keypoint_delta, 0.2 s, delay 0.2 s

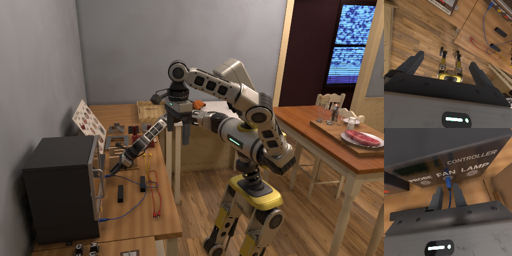R -400 795 1312, -69 71 -16, -23 0 97, 26. L -36 367 857, 0 100 0, -46 0 89, 110. Base. Camera 858, 1 37 93, 100 -3 0

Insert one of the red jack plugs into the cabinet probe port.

R563471478556500439519501420 L500500500 B500500500
